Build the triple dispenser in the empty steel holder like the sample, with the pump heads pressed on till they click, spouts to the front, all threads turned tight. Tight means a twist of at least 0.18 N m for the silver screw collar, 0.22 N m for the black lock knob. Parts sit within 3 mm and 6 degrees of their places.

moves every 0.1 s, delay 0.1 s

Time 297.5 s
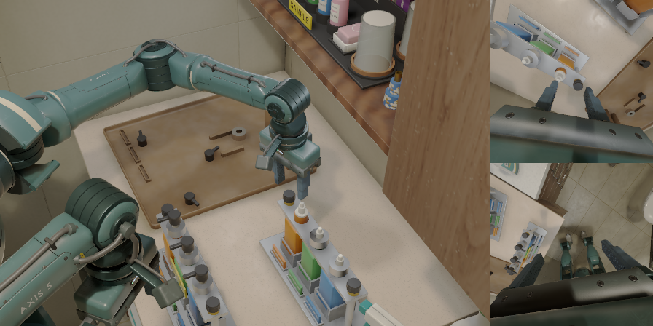C543 R463682365499600500461500408110e413638309 L520722470505600505426500568050e456677510

L483510554501466500500
L483510554501466500500
L483510554501466500500
L483511553501466500500
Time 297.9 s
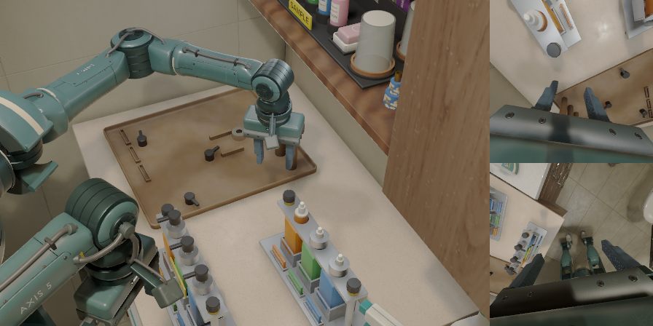C543 R463682365499600500461500408110e413638309 L514726490502600508405500530050e444676520

L484513552500467500500
L485517551500468500500
L485521551499469500500
L485524550498470500500
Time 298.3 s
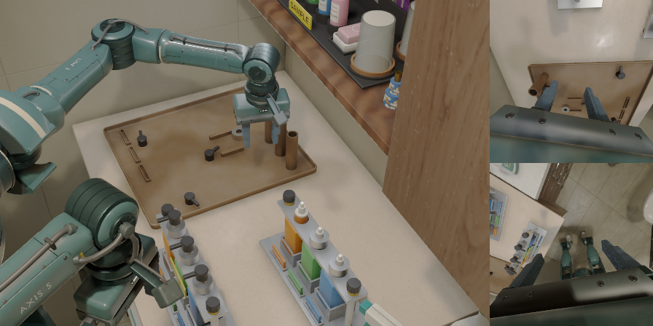C543 R463682364499600500461500408110e413638309 L506732515498600508403500476050e434674525

L487525548498471499500
L487526547498472498500
L487527547498472498500
L488527547498472498500
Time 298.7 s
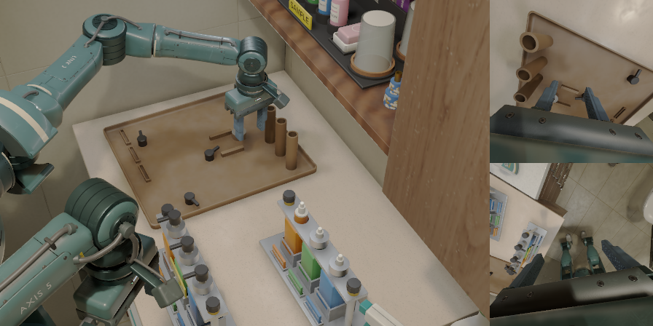C543 R463682365499600500461500408110e413638309 L501742535496600504422499438050e429673527

L489527546499473498500
L490523541499477498500
L491519533499481498500
L495512521500487498500
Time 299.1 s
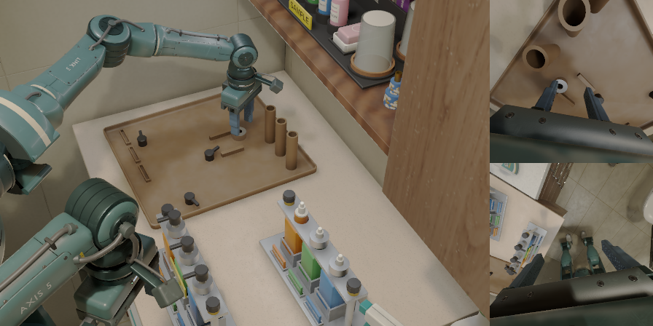C543 R463682365499600500461500408110e413638309 L496753554498600500451499413050e431675527

L497507512500493499500
L499502505
hold
L500500500501500500500
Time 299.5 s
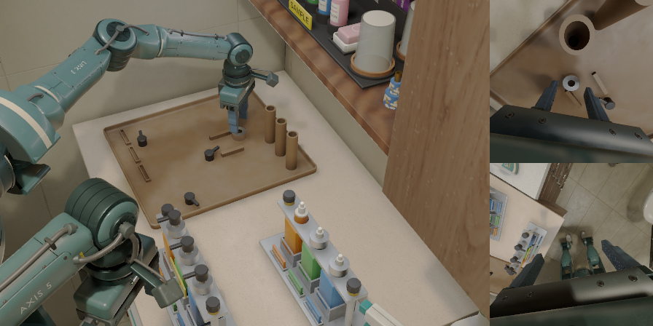C543 R463682364499600500461500408110e413638309 L494757560500600499462499407050e433676526

hold
hold
hold
L500508500
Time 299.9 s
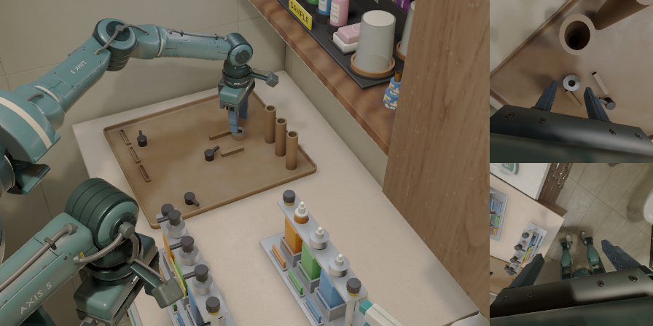C543 R463682365499600500461500408110e413638309 L494757560500600500462500407050e433676526

L500516499
L500521499
L500519500
L500513500
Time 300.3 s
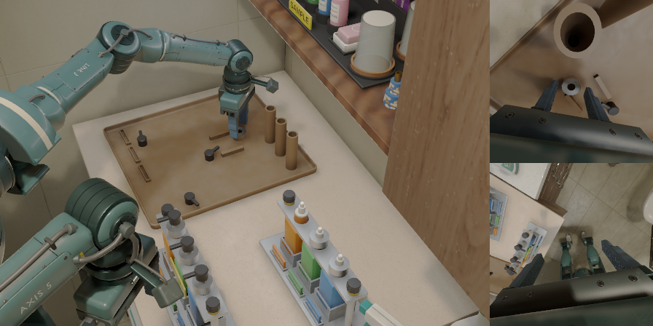C543 R463682365499600500461500408110e413638309 L494762560500600500462500407050e435677525

L500507500
L500503500
L500501500
hold
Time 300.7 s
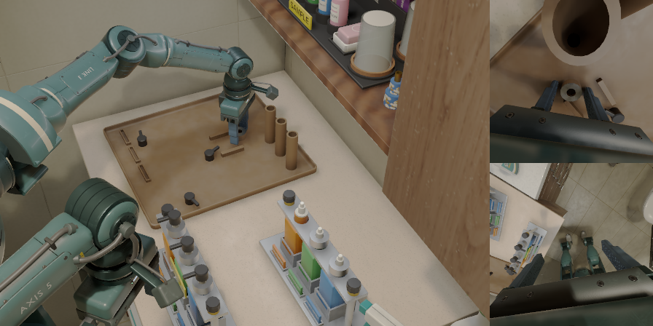C543 R463682365499600500461500408110e413638309 L494766560500600500462500407050e437679524

L500500500499500500477
hold
L500500500500500500500
hold
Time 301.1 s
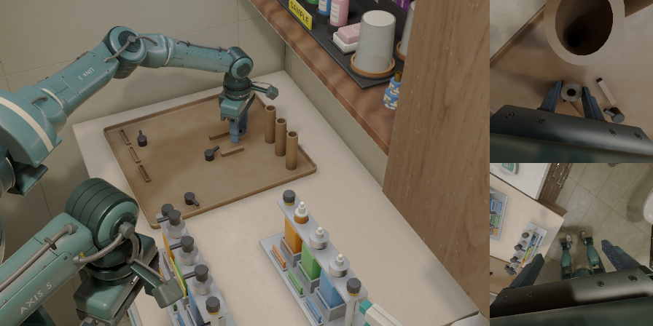C543 R463682365499600500461500408110e413638309 L494766560500600499463499407037e437679524

hold
hold
L501486498500498500500
L501473493500495500500
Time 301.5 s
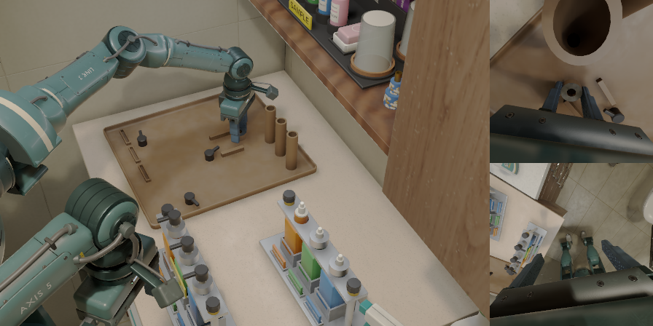C543 R463682365499600500461500408110e413638309 L494766560500600499463499407036e437679524

L503465479500485500500
L506464464500476500500
L508464456500469500500
L508466454499467500500
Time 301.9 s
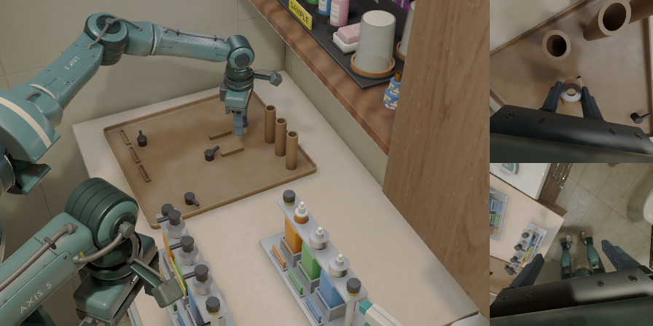C543 R463682365499600500461500408110e413638309 L496751550500600500486500401036e429673527

L508467452499466500500
L508468453499467501500
L508467452499466501500
L509468452500466500500
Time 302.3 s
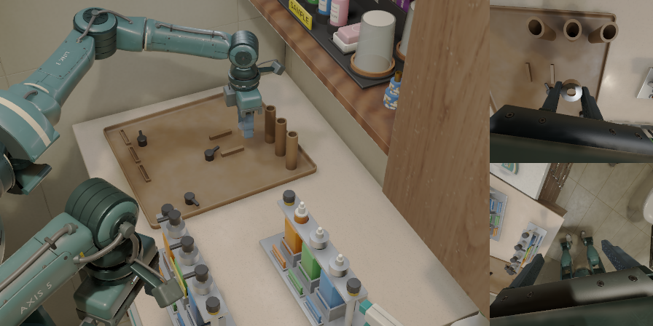C543 R463682365499600500461500408110e413638309 L499737530500600500533500406036e425671529

L509469452500466500500
L511472452499466500500
L515478451499465500500
L518486449500464500500
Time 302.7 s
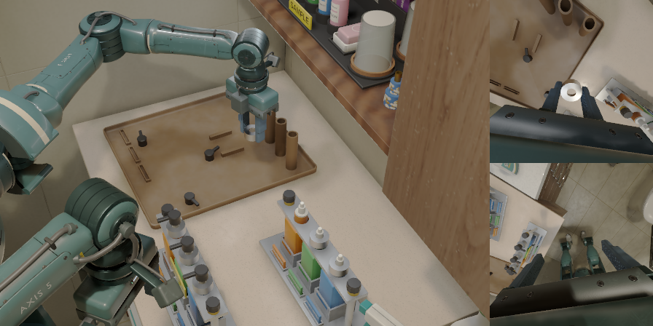C543 R463682365499600500461500408110e413638309 L503725510500600500574500432036e429672527

L521493449500464500500
L524498448500464500500
L526502449499464500500
L527504449499465500500e538510472
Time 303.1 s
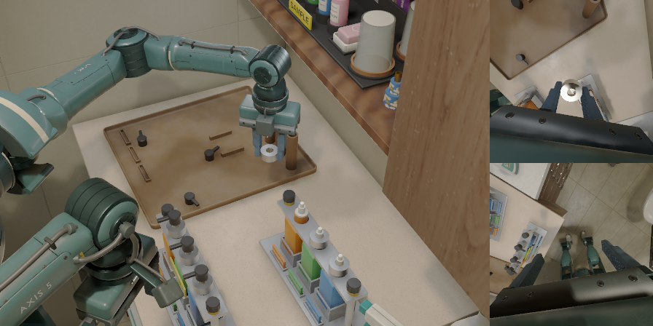C543 R463682365499600500461500408110e413638309 L512722489499600500597501477036e443677520

L527503450500465499500e537506469
L525503452500466499500
L521503459500472500500
L516503470500479500500
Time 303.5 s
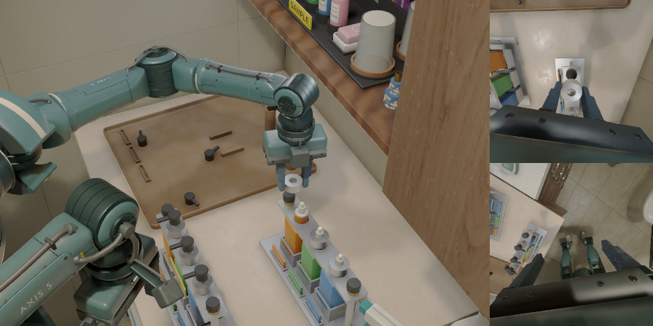C543 R463682364499600500461500408110e413638309 L523723468499600500597501525036e458680508

L509505484500488499500
L503508495
L500509500
L499508500
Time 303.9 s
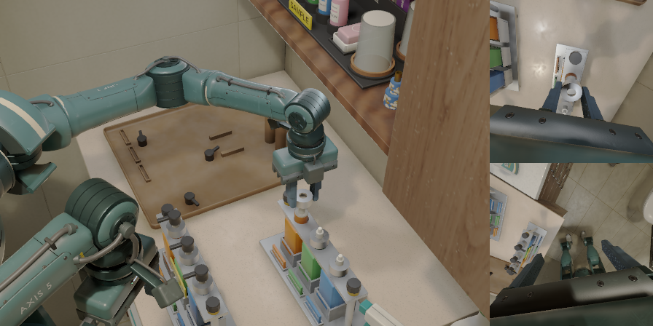C543 R463682365499600500461500408110e413638309 L526726463500600500592500539036e464682502

L500507500
L500505500
hold
L500501500
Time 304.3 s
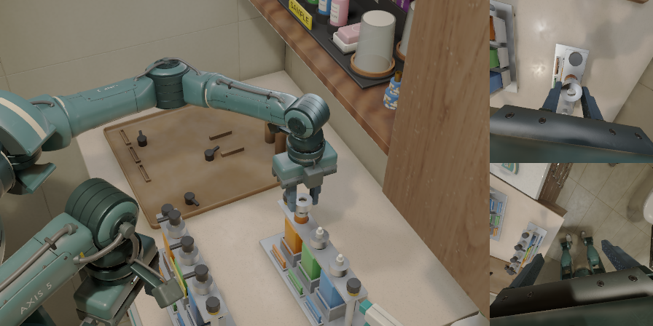C543 R463682365499600500461500408110e413638309 L526728463500600500592500539036e463683502

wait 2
L499502500
L499504500
L500506500
L500507500
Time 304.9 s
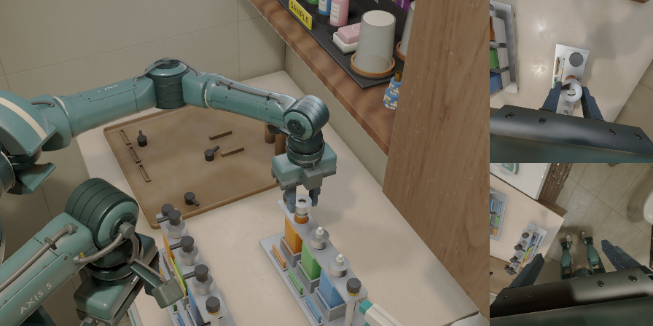C543 R463682365499600500461500408110e413638309 L526729463500600500592500538036e463683502

L500507500
L500505500
L500503500
L500502500
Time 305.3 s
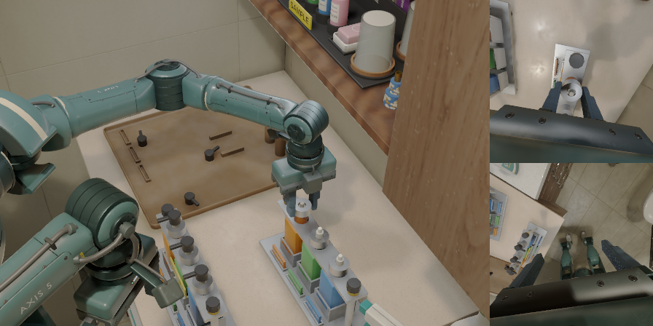C543 R463682365499600500461500408110e413638309 L526732463500600500592500539036e463684502

hold
hold
L500500500
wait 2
L500500500503500502500
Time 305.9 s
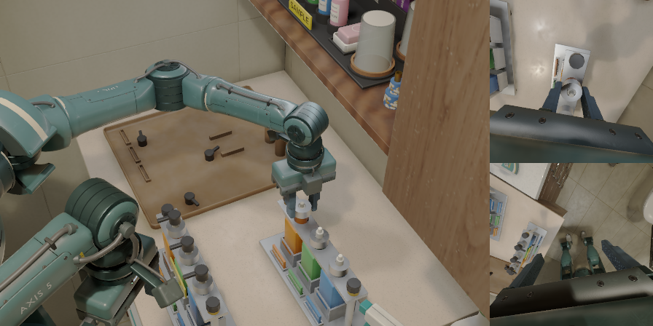C543 R463682365499600500461500408110e413638309 L526732463500600500592500539036e463684502

L500500500507500503500
L500501499509500504500
L500501499508500503500
L500501499505500502500
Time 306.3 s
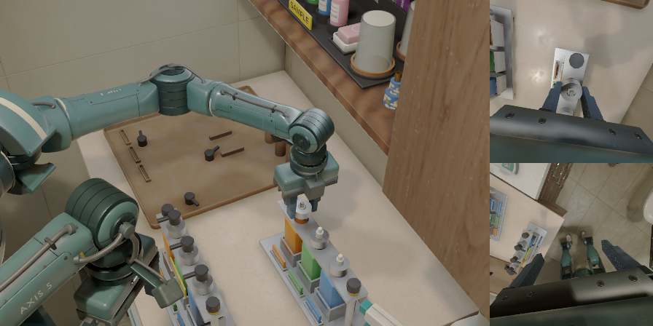C543 R463682364499600500461500408110e413638309 L526733462496599509592501539036e465684499

L500501500
L500502502
hold
L500501501498500499500
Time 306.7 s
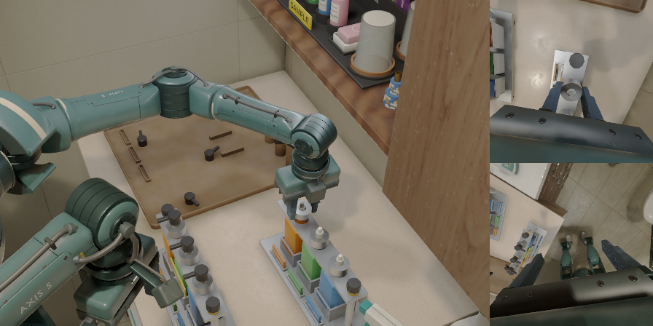C543 R463682365499600500461500408110e413638309 L526733463495599512592500539036e467685497

L500501500497500498500
L500501500493500497500
L500501499490500496500
L500500500492500497500
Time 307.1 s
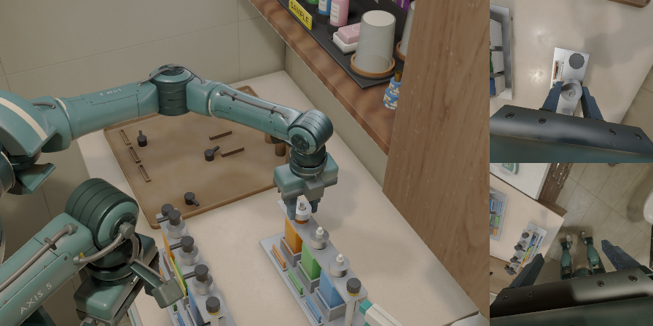C543 R463682364499600500461500408110e413638309 L526734463498600505592500539036e465685499

hold
hold
hold
hold
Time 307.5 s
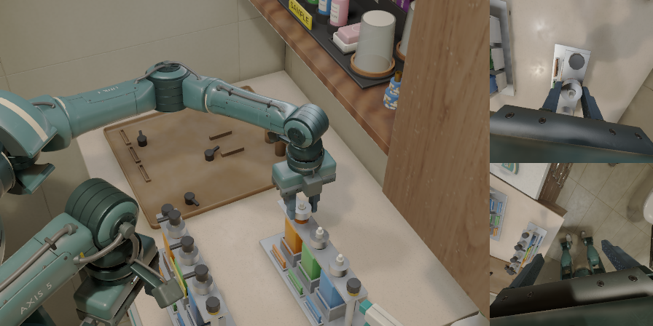C543 R463682364499600500461500408110e413638309 L526734463500600500592500539036e463685502

L500502500
L500503500500502500500
L500503500500515500500
L500502500500531500500
L500502500500545500500e501497500
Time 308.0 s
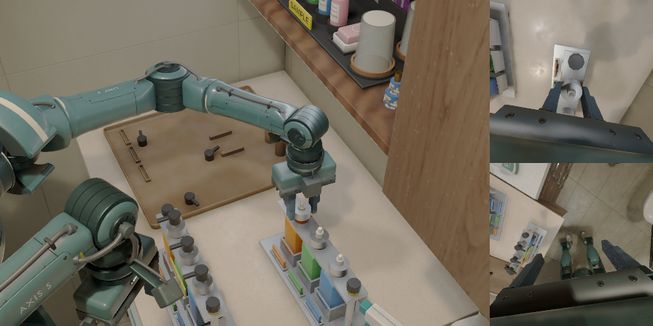C543 R463682364499600500461500408110e413638309 L526734463500600500595500532036e463685502

L500502500500552500500
L500502500500554500500
L500502500500555500500
L500502500500556500500
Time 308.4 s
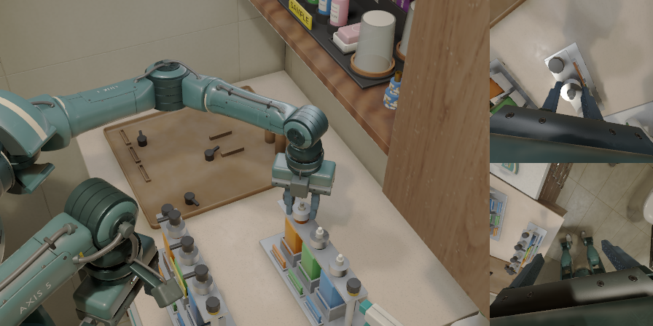C543 R463682365499600500461500408110e413638309 L526734463500600500593500464036e463684502

L500502500500556500500
L500502500500556500500e500496501
L500502500500555500500
L500502500500555500500
